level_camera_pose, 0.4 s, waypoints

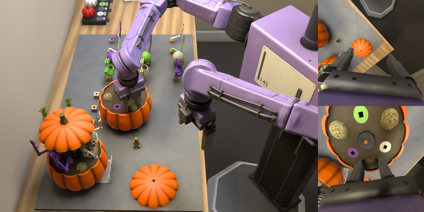R -113 969 828, 1 100 0, 85 0 52, 39. L 85 808 593, 0 100 0, 54 0 -84, 94. Base. Camera 1100, -1 76 65, 100 2 0
R472742457501600500585500552039 L521702398500600500554500416094 B500500500

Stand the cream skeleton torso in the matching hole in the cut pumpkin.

R472731457
